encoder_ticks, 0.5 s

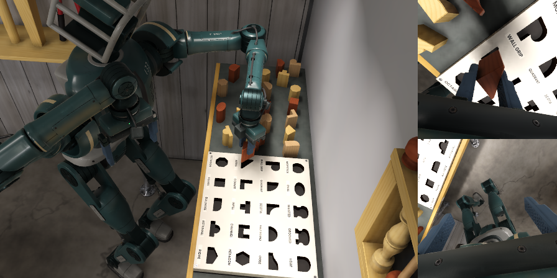R joints 148 54 -102 115 -43 108 -95, 290 -218 367, 0 0 -100, -35 -94 0, 110. L joints 92 40 -91 108 91 -89 133, 432 146 98, 0 0 -100, 91 -42 0, 30. Torso joints 348. Base. Camera 783 -690 1124, -34 58 -74, 86 51 1
3735,2658,890,3352,1554,3274,968,110,3090,2509,1009,3276,3086,1031,3559,30,348,0,0,2048

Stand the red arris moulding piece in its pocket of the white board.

3735,2658,890,3352,1554,3274,968,110,3071,2499,1000,3266,3067,1046,3614,17,348,0,0,2048
